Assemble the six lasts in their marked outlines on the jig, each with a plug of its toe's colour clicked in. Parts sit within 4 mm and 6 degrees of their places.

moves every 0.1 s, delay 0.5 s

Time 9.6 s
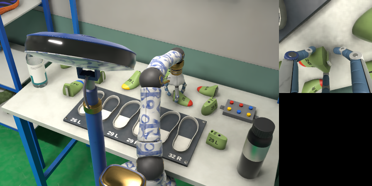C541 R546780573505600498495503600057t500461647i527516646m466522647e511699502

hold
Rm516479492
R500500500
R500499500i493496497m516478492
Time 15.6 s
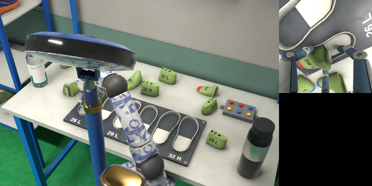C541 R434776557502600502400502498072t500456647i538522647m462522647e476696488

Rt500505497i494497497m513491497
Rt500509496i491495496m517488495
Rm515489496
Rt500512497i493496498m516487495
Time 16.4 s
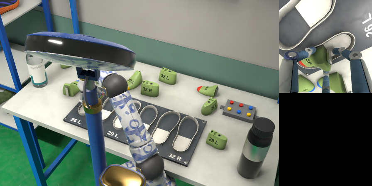C541 R434776557502600502400502498056t500462646i524514644m464523647e476696488

Rt500513497i496498499m512490497
hold
hold
R500500499
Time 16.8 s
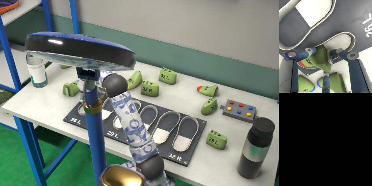C541 R434776557502600503400502498051t500463646i519511643m465523646e476696488

R501500499t500509498i497498499m509492498
Rt500503500i499499500m503497500
Rt500499500i501500500m499500500
Rt500498500
Ri502501500m498500500
Rt500498500i502502500m498501500
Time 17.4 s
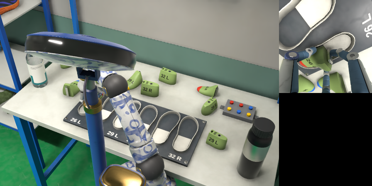C541 R435776557502600502400502498048t500464646i519511643m469522646e476696488

Rt500495500i507505501m494502500
Rt500494500i513508502m492502500
Rt500496500i513507502m492501500
Rt500499500i510506502m493500500
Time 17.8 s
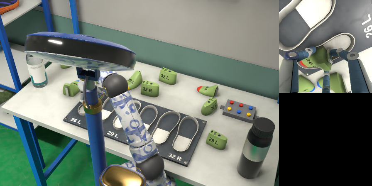C541 R435776557502600502400502498051t500462647i520511644m467523646e476696488

Ri506503501m499498500
Rm503498500
Rm505498500
hold
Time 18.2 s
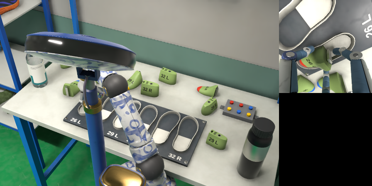C541 R435776557502600502400502498066t500457647i529517645m462524646e476696488

hold
R501493500m502498500
R504485500t500497500i504502500m498501500
R513476501500501500500
R524472503501502500500
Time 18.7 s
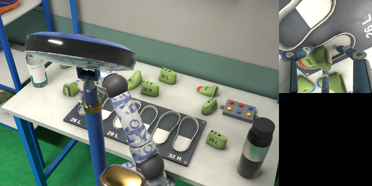C541 R435776557502600502400502498072t500456647i537521646m461523646e476696488

R539478505501504501500
R551488506501506501500
R559495507501507500500
R563499507501507500500
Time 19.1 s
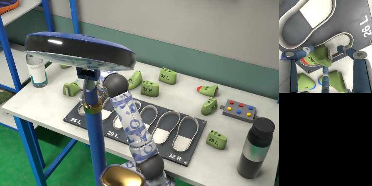C541 R436772557502600503400502498073t500455647i538522646m462522646e477695488

R564500508502507500500
R564500508502507500500
R564500508502507500500
R563500508502507500500e515497498
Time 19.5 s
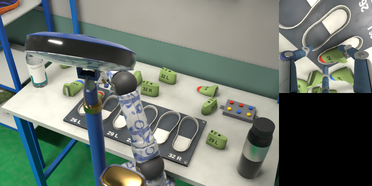C541 R453764559501600504400501505077t500454647i540523646m460523646e485690484

R563500507501507500500
R562499508502507500500
R564499508502507500500
R563500508502507500500
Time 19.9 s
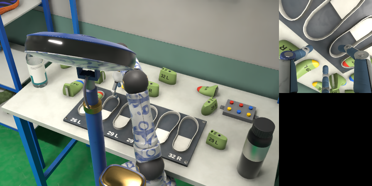C541 R477764563501600506401500514077t500454647i540523646m460523646e495685481

R563500508502507500500
R564500508502507500500
R564500508502507500500
R563500508502507500500
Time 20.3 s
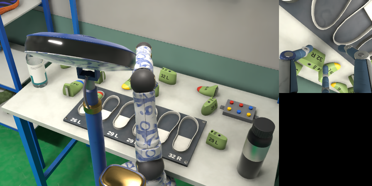C541 R504764566501600509403498524077t500454647i540523646m460523646e503684481

R563500508502507500500
R563500508502507501500
R564500508502507501500e527519520
R564500508502507500500
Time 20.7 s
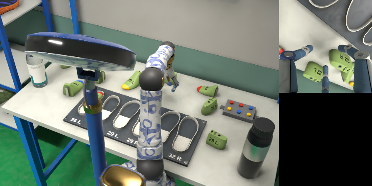C541 R534764570501599512406497534077t500454647i540523646m460523646e511686485

R563500509502507500500
R562500508503507501500
R556500507503506501500
R548500506502506500500
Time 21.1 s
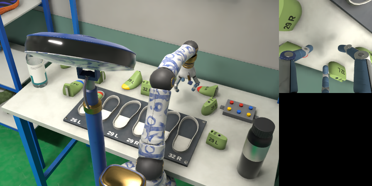C541 R561764574500599514410494544077t500454647i540523646m460523646e521692493

R534501505
R521502504501502500500
R509501502
hold
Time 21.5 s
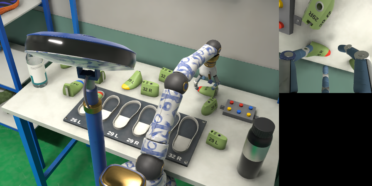C541 R587764577501599516415492552077t500454647i540523646m460523646e536704501

hold
hold
hold
R500499501
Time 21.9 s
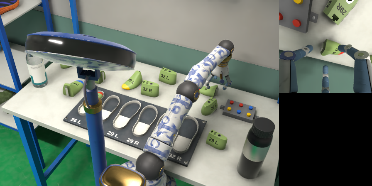C541 R600765579501599517418491556077t500454647i540523646m460523646e550718505

hold
hold
hold
R501507500499501501500
R502515501498502501500
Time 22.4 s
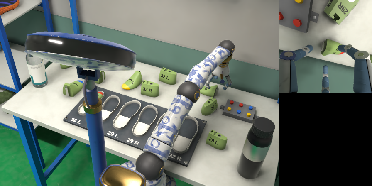C541 R600765579501598518418491556077t500454647i540523646m460523646e550719505

R502522502497502501500
R502524502497501501500
R501524501498500502500
R501520500498500502500i499500500
